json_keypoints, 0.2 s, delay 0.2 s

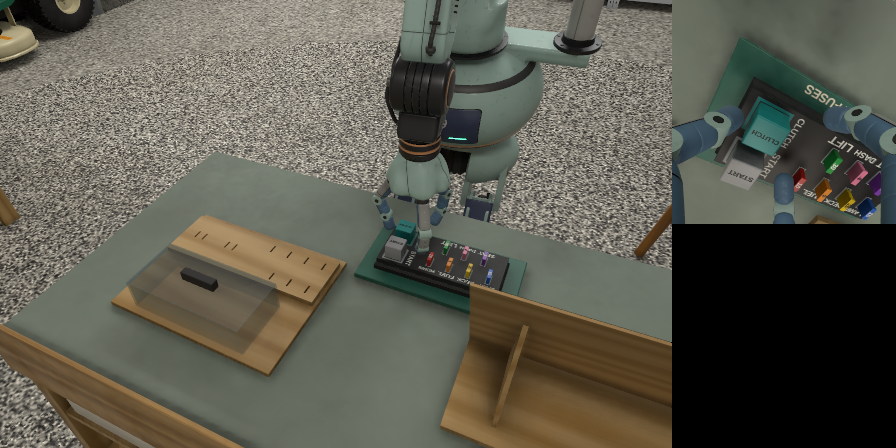R 396 50 810, -2 2 -100, 0 100 2, 70, tips 0 -44 147, 37 21 147, -37 21 146. Base. Camera 1005 218 1354, -68 -35 -65, -43 90 -4
{"arm": {"points": [397.6, 46.7, 929.8, 395.7, 4.7, 808.7, 395.6, 94.5, 810.9], "thumb": [0.0, -43.6, 146.8], "index": [36.8, 21.5, 146.7], "middle": [-36.9, 21.3, 146.4]}, "base": [0.0, 0.0, 0.000]}

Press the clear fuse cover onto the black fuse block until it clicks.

{"arm": {"points": [398.1, 46.0, 953.0, 395.8, 3.7, 832.0, 396.4, 94.0, 834.1], "thumb": [0.0, -43.3, 146.8], "index": [37.3, 22.2, 146.5], "middle": [-36.5, 21.4, 146.3]}, "base": [-0.1, 0.1, 0.000]}
